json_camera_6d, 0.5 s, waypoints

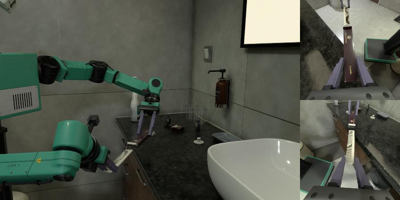R -122 200 748, 23 51 83, 95 6 -30, 28. L -23 136 1058, -20 87 -45, -95 -6 30, 38. Camera 1186, 0 -98 -19
{"right": {"position": [-0.122, 0.200, 0.748], "rotation": [0.201, -0.857, 0.475, 0.953, 0.059, -0.298], "gripper": 0.028}, "left": {"position": [-0.023, 0.136, 1.058], "rotation": [-0.236, -0.492, -0.838, -0.951, -0.062, 0.304], "gripper": 0.038}}

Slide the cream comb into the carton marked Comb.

{"right": {"position": [-0.113, 0.194, 0.780], "rotation": [0.201, -0.857, 0.475, 0.953, 0.058, -0.298], "gripper": 0.018}, "left": {"position": [-0.023, 0.137, 1.058], "rotation": [-0.235, -0.490, -0.840, -0.951, -0.062, 0.302], "gripper": 0.034}}
